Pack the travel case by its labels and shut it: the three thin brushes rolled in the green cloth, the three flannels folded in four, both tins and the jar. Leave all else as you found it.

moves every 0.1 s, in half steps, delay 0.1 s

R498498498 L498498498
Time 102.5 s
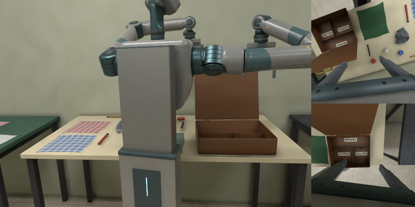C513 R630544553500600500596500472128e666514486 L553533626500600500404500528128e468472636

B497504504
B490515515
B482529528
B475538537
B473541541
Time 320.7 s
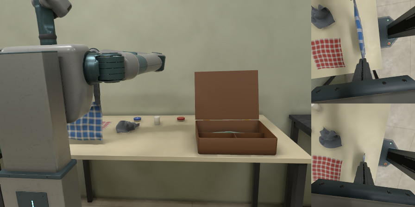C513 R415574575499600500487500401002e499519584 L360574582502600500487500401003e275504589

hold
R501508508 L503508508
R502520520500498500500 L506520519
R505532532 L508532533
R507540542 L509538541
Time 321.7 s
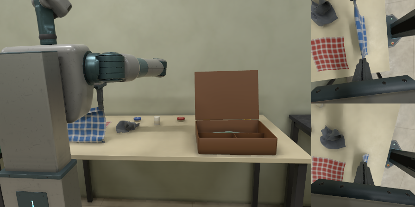C513 R417586587499600500488499401002e501527582 L362586594502600499487499401003e276512591

R509548549 L507548549e511524509
R507548549 L507548549
R507548549 L507546547
R507550547 L507550546
R507552546 L507550546
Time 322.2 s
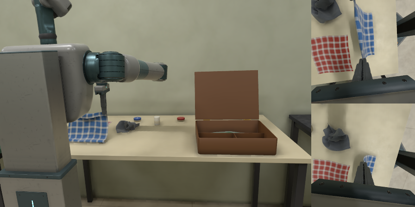C513 R418596598499600500488499401002e502533581 L364596605502600499487499401003e279517593

R507552544 L507552546
R507554542 L507552544
R507554542 L507554542
R506554538 L506554538
R504552514 L504552514
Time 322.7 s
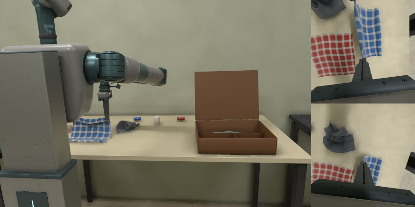C513 R420608608499600500488499401002e501539580 L365608615502600499487499401003e282524594

R499548488 L499548488
R496542462 L498542460
R494538446 L494536446e491520493
R494536442 L494536442
R494536446 L494538446
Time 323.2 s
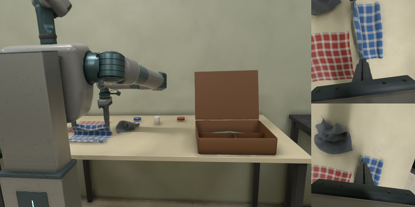C513 R419618604499600501488500401002e501546579 L364618610502600500487500401003e282530594

R495536454 L495536454
R495534458 L496534460
R496530464 L496530464
R498526468 L496524468
R499520474 L499520472
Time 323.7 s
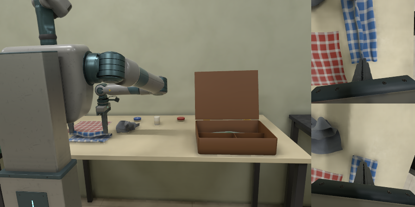C513 R418625595499600500488500401002e501552577 L363626602502600500487500401003e281535592

R500516478 L500516480
R498510486 L500510486
hold
hold
hold
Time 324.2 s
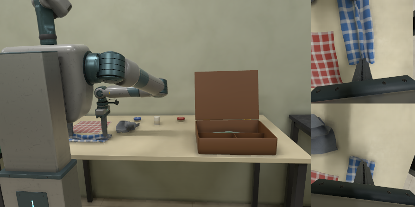C513 R417629592499600500488500401002e501555575 L363628598502600500488500401003e280537592

R503486508 L501486508
R504472516 L502474516
R505458526 L503458526
R505452532 L504450532
R506446536 L506446536500500502500
R506444538500500502500 L506444538e511462513
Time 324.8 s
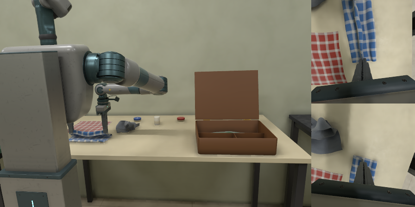C513 R418623595499600500488500401002e502551577 L363623602502600500487500401003e280534592

R507444542 L507446542e513464513
R507448546 L507448546e511466511
R507456549 L507456549e513474511
R508466551 L508464551e513476511
R507474549 L505474550
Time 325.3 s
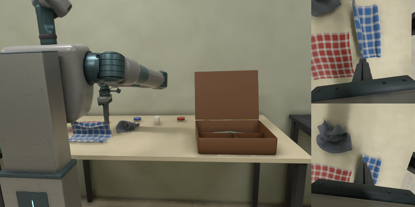C513 R419612605498600500488500401002e501543579 L364612612501600500487500401003e282527594

R507480547 L507480547
R507484542 L507484542
R506486536 L506486536
R505490530 L503488530502500500500
R502492522 L505490524
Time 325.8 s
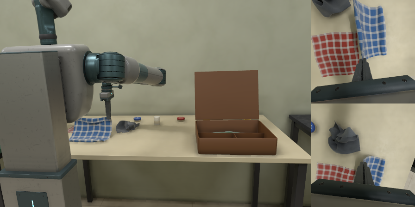C513 R421608615498600500488500401002e500540581 L366608622501600499487499401003e285524596

R502494514
hold
L500498500
hold
hold
hold
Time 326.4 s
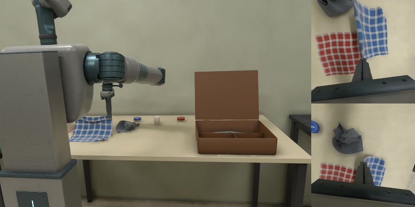C513 R421607619498600500488500401002e499539581 L366607625502600500487500401003e286524597

R503498506 L503498508
R504498518 L504496518
R505496528 L505496528
R505496532 L505496532
R505496532 L505496532500500500500
R505496530 L505496530
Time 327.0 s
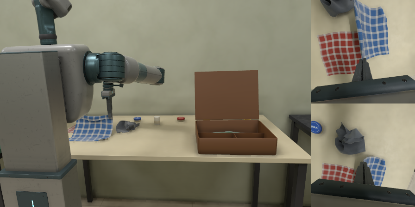C513 R421607623498600500488500401002e498539582 L367607630502600500487500401003e288524598

R505496526502502500500 L505496528
R505496524 L505496524
R502496520 L504496518
R502496514 L502496514
R501496508 L501496508
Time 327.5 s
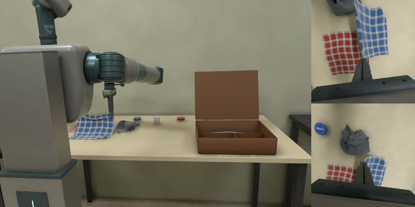C513 R422607629498600500487500401002e496538583 L367607636502600500487500401003e291524599

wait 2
R502498498
L502498498
hold
R502490496 L502488498
R501472494 L501472494
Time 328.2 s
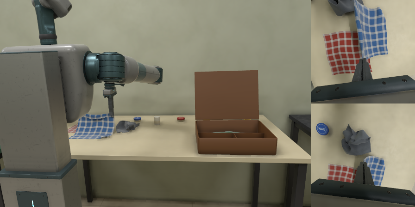C513 R422606630498600501487500401002e495538583 L367607637502600500487500401003e291524599

R501452492 L501452492
R501438490498498498500 L501438490
R499430490 L499428490
R499422490 L499424490
R499422492 L499420494498500500500e502454500
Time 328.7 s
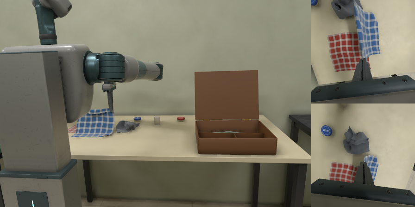C513 R422594628499600500488500401002e496531584 L367594636502600500487500401003e290517599

R502422496e499454506 L502424496e504456502
R502430500 L502428500
R503436506 L504434504
R503444506 L503442506
R501450508 L503452508
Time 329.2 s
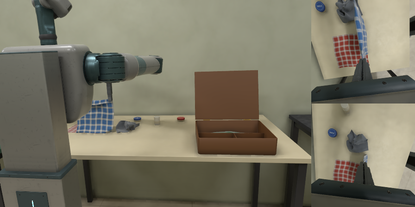C513 R422581629499600500488500401002e496523585 L368581636502600499487500401003e290510598

R501458506 L501460506
R502466504 L502466504
R502476502 L500474502
hold
hold
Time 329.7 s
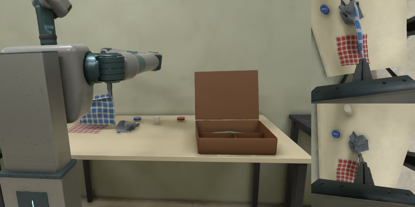C513 R423573630499600500488499401002e495518585 L368573637502600499487499401003e291506598

hold
hold
hold
B496500500
B484500500
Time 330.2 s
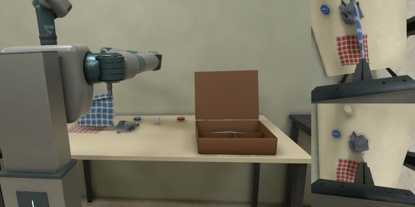C513 R423573630499600500488499401002e495518586 L368573637502600499487499401003e291506598

B471500500
B465500500
B470500500
B484500500
hold
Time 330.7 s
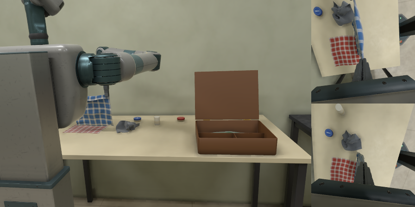C513 R420572614499600501488501401002e493518572 L365572621502600500487501401003e289506585

hold
hold
L501492490
hold
hold
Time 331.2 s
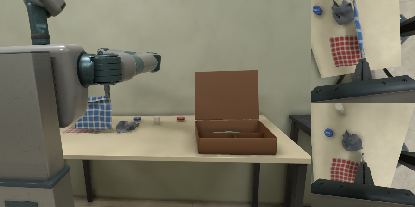C513 R421573617499600499488499401002e493518572 L366573624502600499487499401003e289506585

hold
hold
hold
hold
hold
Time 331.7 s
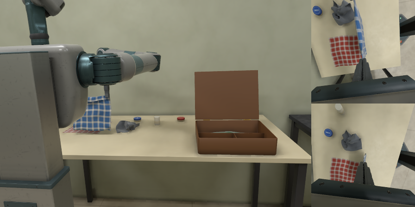C513 R421573617499600499488499401002e493518571 L366573624502600499487499401003e289506584

hold
hold
R501512488 L501512488
R497526476 L499526476
R496540460 L496540460
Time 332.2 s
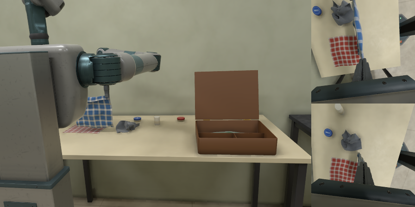C513 R420575615499600500488500401002e493519571 L366575622502600499487499401003e288507584

R495546450 L495546450502500500500
R496550442 L494550442
R495550438500500502500 L493550438
R493550436 L493550434
R493550436 L493548434
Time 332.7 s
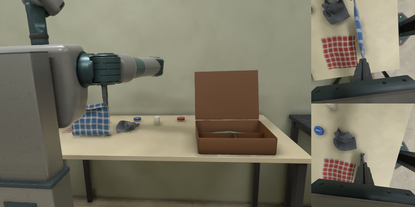C513 R419584605499600500488500401002e497524569 L364585612502600500487501401003e284511582

R493548434 L493548434
R493548432 L493548434
R493548434 L493548434e483526492
R493550434 L493548434e487524493
R493550436 L493550436
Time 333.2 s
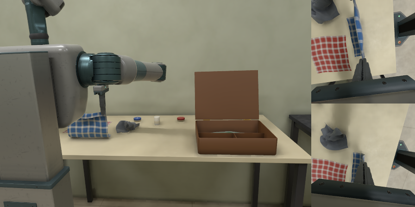C513 R417595592498600501488500401002e500532567 L363595598502600500487500401003e280517580

R493552436 L495552436
R493552438 L495552438
R493554438 L493554436
R493554438 L493554438
R493554438 L493554438
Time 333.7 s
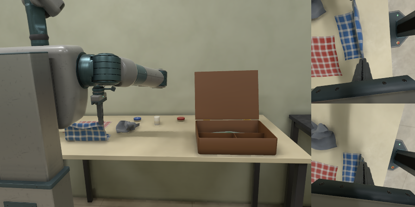C513 R416608577498600500488500401002e501542565 L361608584502600500487500401003e277525578

R493554438 L493554438
R493556440 L493554440
R494554442 L494552442e497538492
R494552444 L494552444e499534494
R494546448 L496546448
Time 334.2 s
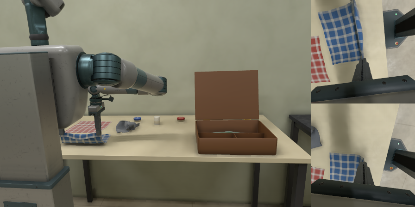C513 R414619566498600500488500401002e500550563 L359619573502600500487500401003e276532577

R495544454 L497544452
R496536460 L498536460
R498532466 L496532466
R497526472 L497526472
R498520478 L498520478
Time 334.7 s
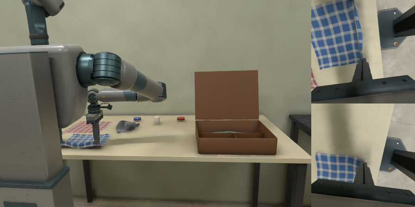C513 R413627558498600500488500401002e499558560 L358628565502600500487500401003e276539575

R498512484
L501504492
R502500496 L502500496
hold
hold
R501500494 L499500492
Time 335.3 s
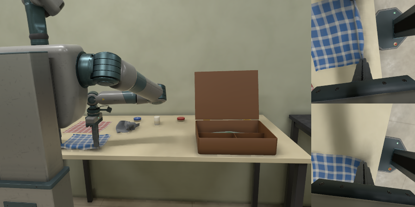C513 R413630556498600500488500401002e499560559 L358630563502600500487500401003e276542575

R501502490502502500500 L499502488
R501508492 L499506492
R502510498 L500510498
R501512506 L501512506
R501512508 L501514508
